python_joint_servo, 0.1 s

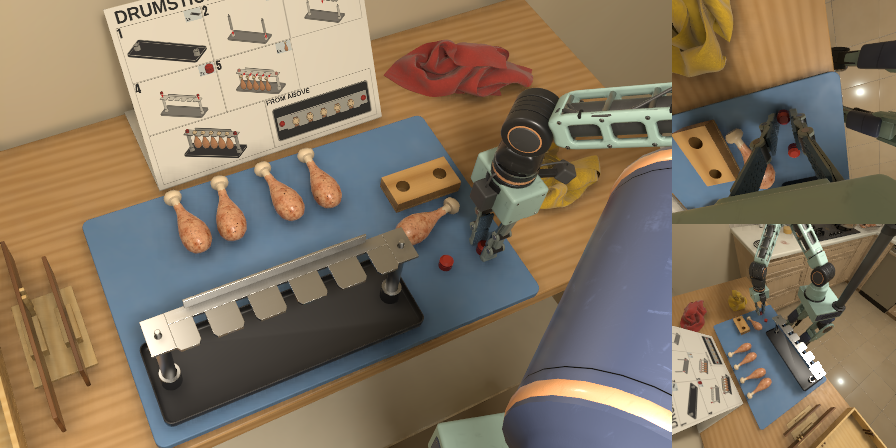R joints 61 50 75 128 -62 57 -52, 400 -9 40, 0 0 -100, -97 -25 0, 21. Torso joints 337. Base. Camera -194 403 1037, 55 -15 -82, -18 -98 6
arm.servo_j([1.072, 0.865, 1.317, 2.231, -1.077, 0.991, -0.910])
arm.gripper.move(0.021)
torso.move(0.337)
base.move(0.000, 0.000, 0.000)

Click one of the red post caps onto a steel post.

arm.servo_j([1.103, 0.848, 1.380, 2.227, -1.033, 1.030, -0.927])
arm.gripper.move(0.000)
